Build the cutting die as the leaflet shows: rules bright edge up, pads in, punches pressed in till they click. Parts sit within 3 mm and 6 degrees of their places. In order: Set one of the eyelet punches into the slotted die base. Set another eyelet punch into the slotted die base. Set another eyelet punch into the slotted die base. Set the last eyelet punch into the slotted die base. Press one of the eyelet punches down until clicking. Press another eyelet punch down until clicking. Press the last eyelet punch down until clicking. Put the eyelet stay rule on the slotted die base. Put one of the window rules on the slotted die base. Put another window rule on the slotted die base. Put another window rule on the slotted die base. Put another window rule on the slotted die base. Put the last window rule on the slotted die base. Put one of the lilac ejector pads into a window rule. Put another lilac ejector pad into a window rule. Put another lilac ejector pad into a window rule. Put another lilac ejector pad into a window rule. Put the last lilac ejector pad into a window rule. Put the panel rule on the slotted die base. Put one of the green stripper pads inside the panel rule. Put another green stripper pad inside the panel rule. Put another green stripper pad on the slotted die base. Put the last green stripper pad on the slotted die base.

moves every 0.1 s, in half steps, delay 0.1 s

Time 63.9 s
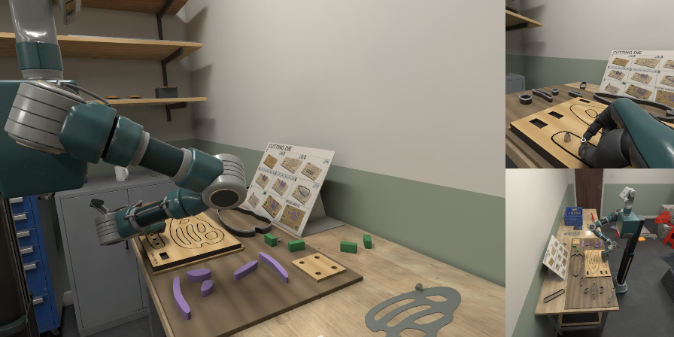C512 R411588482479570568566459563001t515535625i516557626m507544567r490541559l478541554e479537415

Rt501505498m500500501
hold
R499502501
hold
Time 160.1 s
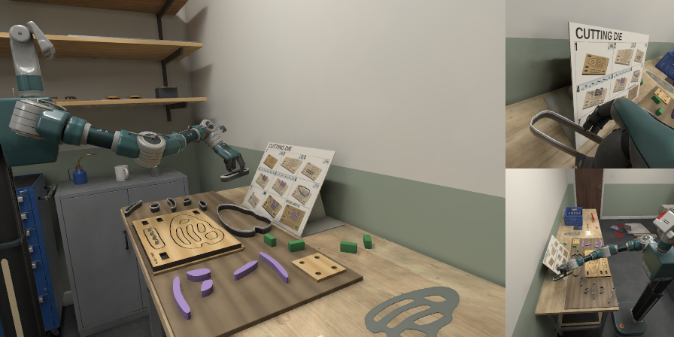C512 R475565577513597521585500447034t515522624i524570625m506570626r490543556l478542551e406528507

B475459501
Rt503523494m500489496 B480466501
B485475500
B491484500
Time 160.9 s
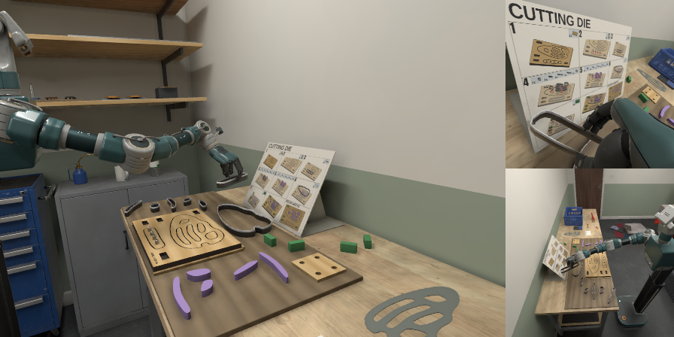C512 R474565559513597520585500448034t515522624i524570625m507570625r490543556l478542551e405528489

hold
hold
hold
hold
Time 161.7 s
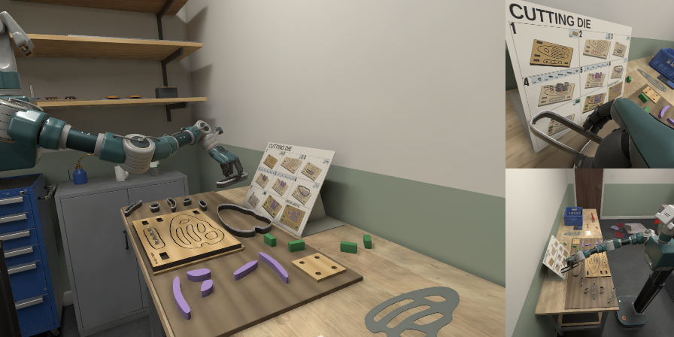C512 R474565558513597520585500448034t516522624i524570625m507570625r490543556l478542551e405528488

R462506453500484500500
R444512429500474500500
R431514414500466500500
R422516406499464501500e489532354
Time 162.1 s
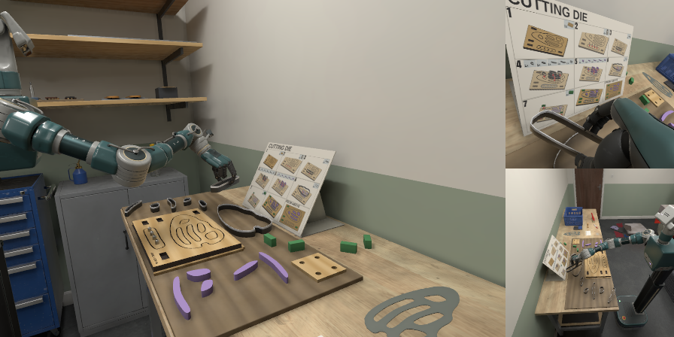C512 R466567546510597522592500461034t516522624i524570625m507570625r490543556l478542551e406535473

R420516403499462501500e482516352
R420518403499462501500e472504353
R420518403499462501500e462494354
R420516403499462501500e455478356
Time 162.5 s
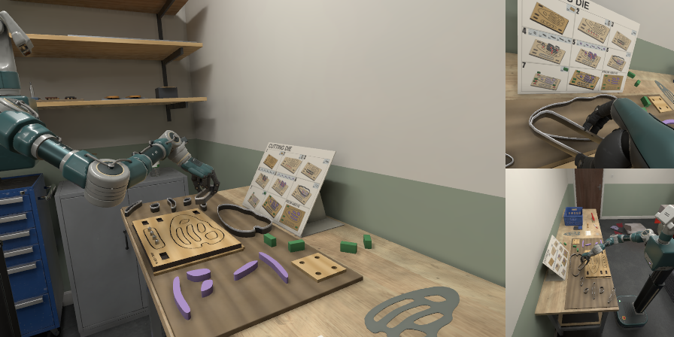C512 R447571523503597523599499490034t516522624i524570625m507570625r490543556l478542551e400539434

R420516403500462503500e448460357
R420516403500462503500e441440361
R420516403499460501500e434418368
R420516403500460500500e429396380
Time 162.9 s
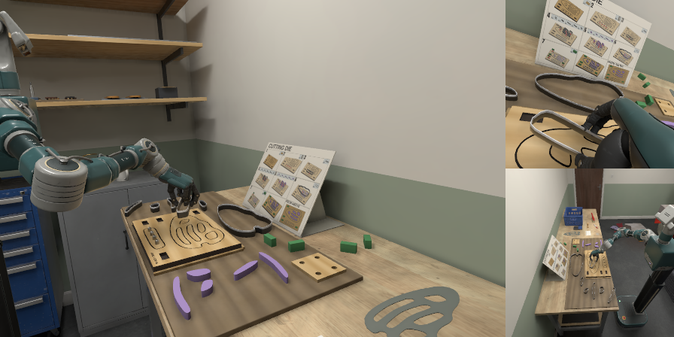C512 R432575504497597523599500514034t516522624i524570625m507570625r490543556l478542551e391532412

R422516403500462500500e428378397
R428522411499466501500
R439528426499470501500
R460538455501480501500
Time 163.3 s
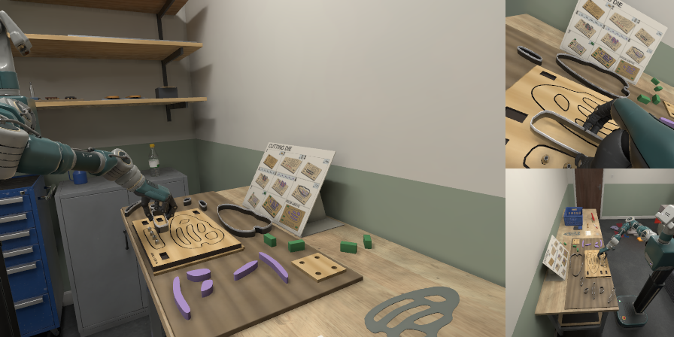C512 R415580483491597520591500542034t516522624i524570625m507570625r490543556l478542551e375504388

R481542480
R495530494499498501500
hold
hold
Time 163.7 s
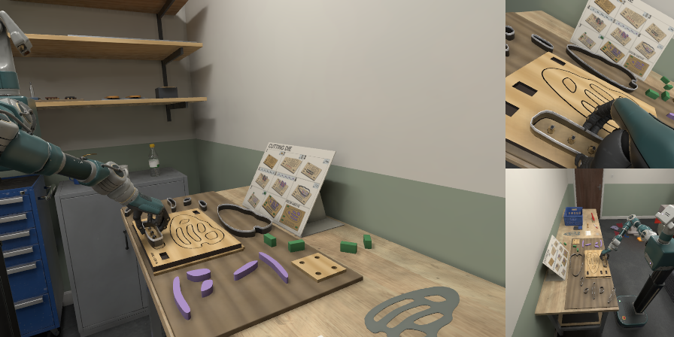C512 R413586480490597520589500545034t516522624i524570625m507570625r490543556l478542551e374503388

hold
R496498501
R499498501501498499500
R501500501504496499500
R501504501
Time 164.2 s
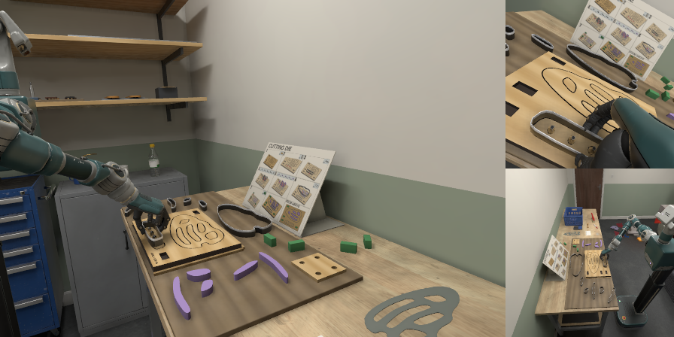C512 R414586480490597521589499546034t516522624i524570625m507570625r490543556l478542551e374503388

R499508501
R496510501
R497510500
R497508500
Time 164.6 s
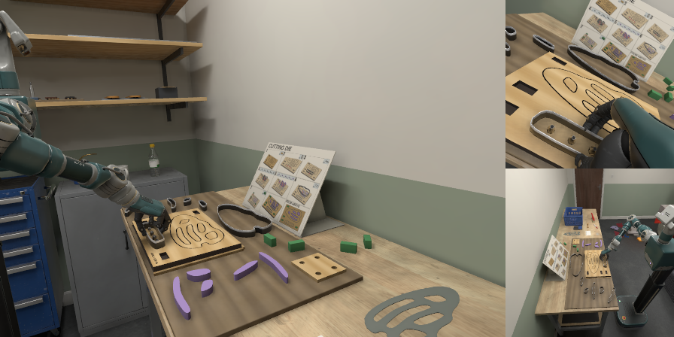C512 R414588480490597522588499547034t516522624i524570625m507570625r490543556l478542551e374504388

R499506501
hold
R496500501
hold
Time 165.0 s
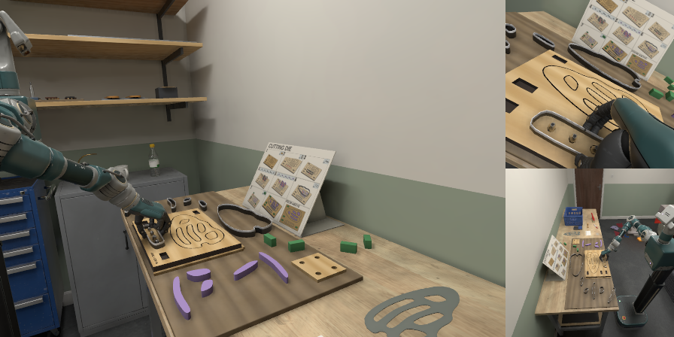C512 R414589480490597522588499547034t516522624i524570625m507570625r490543556l478542551e374505388

hold
Rt502517496i499491498m499492497
Rt501506499i500497499m500497499
R499498501t500499500i500501500m500501500
Rt500499500i500501500m500501500
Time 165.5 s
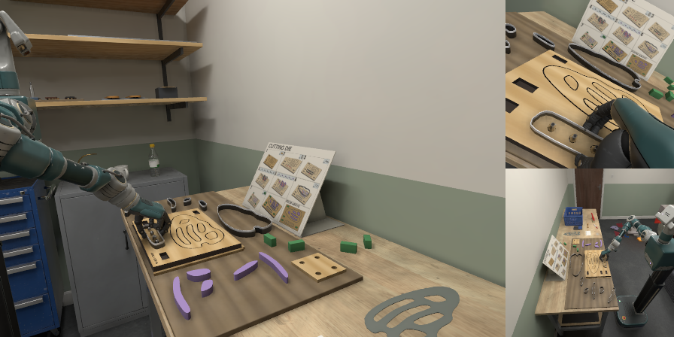C512 R414589481490597522588499547035t516521624i524571625m507570625r490543556l478542551e374505388

Rt500499500i500502500m500502500
Rt500498500i500503500m500502500
Rt500496500i500505500m500506500r500499501l500499501
Rm500505500r500499502l500500503
